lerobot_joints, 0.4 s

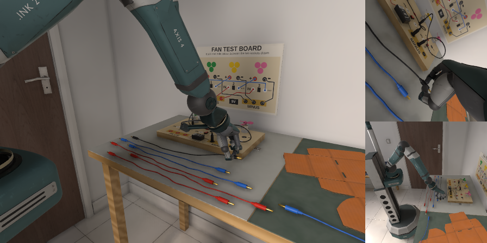R joints 39 41 110 -11 -27, 507 -368 37, -9 -29 -95, 95 -30 0, 0, tips 18 36 106, 19 57 108, 6 45 63. Torso joints 597. Base. Camera -124 -415 364, 90 30 -31, 31 -95 -3
{"j1.pos": 39.3, "j2.pos": 40.9, "j3.pos": 109.9, "j4.pos": -11.3, "j5.pos": -27.4, "grip.pos": 0, "thumb_x.pos": 17.7, "thumb_y.pos": 35.9, "thumb_z.pos": 106.0, "index_x.pos": 18.8, "index_y.pos": 56.9, "index_z.pos": 107.8, "middle_x.pos": 6.5, "middle_y.pos": 44.5, "middle_z.pos": 62.7, "t1.pos": 596.5, "forward.pos": 0.0, "left.pos": 0.0, "turn_left.pos": 0.0}

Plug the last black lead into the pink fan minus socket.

{"j1.pos": 39.2, "j2.pos": 40.9, "j3.pos": 109.9, "j4.pos": -11.3, "j5.pos": -27.4, "grip.pos": 0, "thumb_x.pos": 18.0, "thumb_y.pos": 41.6, "thumb_z.pos": 103.6, "index_x.pos": 19.8, "index_y.pos": 50.8, "index_z.pos": 104.5, "middle_x.pos": 6.5, "middle_y.pos": 44.6, "middle_z.pos": 62.6, "t1.pos": 596.5, "forward.pos": 0.1, "left.pos": 0.0, "turn_left.pos": 0.0}
